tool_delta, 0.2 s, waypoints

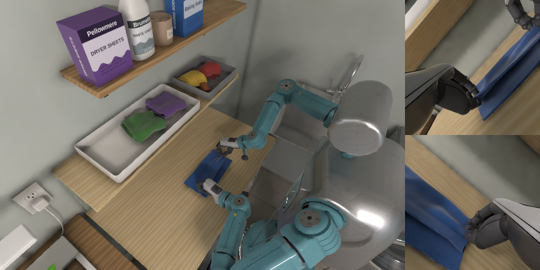R 125 897 668, -20 98 1, -82 -17 54, 0, tips 14 44 122, 22 56 125, 4 54 124. L 27 896 466, -41 87 28, 63 49 -60, 0, tips 16 -41 123, 22 -56 125, 4 -54 124. Base. Camera 1787, 2 75 66, 100 -3 0

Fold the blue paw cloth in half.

R500500500501499500500t503513494i498488495m500498499 L500501499500500500500t502485493i499512495m500503498
